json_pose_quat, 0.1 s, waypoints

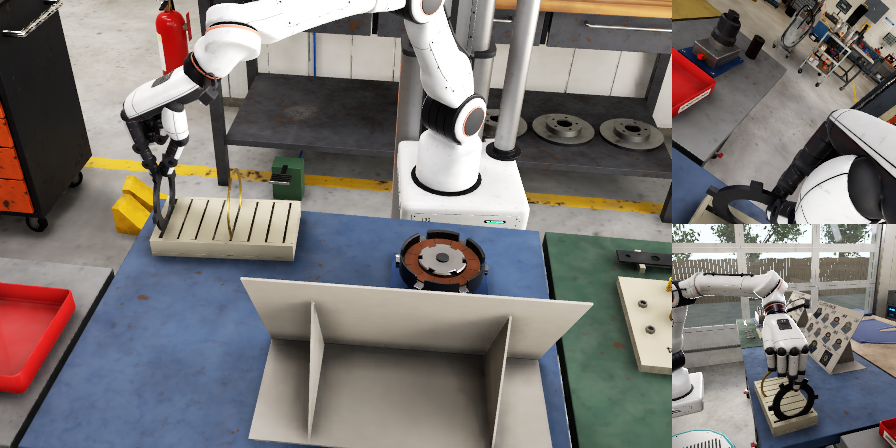R 467 -571 150, -1 -6 -100, -6 -100 6, 0, tips 21 55 176, 24 75 179, 9 63 90, -14 60 80, -31 59 72. Base. Camera 1537 -221 850, -79 -3 -61, -4 100 1
{"arm": {"position": [0.467, -0.571, 0.150], "rotation": [0.031, 0.999, -0.031, -0.003], "gripper": 0.000, "thumb": [0.021, 0.055, 0.176], "index": [0.024, 0.075, 0.179], "middle": [0.009, 0.063, 0.090], "ring": [-0.014, 0.060, 0.080], "little": [-0.031, 0.059, 0.072]}, "base": [0.000, 0.000, 0.000]}

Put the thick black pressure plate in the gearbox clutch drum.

{"arm": {"position": [0.467, -0.570, 0.158], "rotation": [0.031, 0.999, -0.026, -0.002], "thumb": [0.027, 0.094, 0.158], "index": [0.032, 0.036, 0.159], "middle": [0.009, 0.064, 0.090], "ring": [-0.015, 0.060, 0.080], "little": [-0.030, 0.059, 0.073]}}
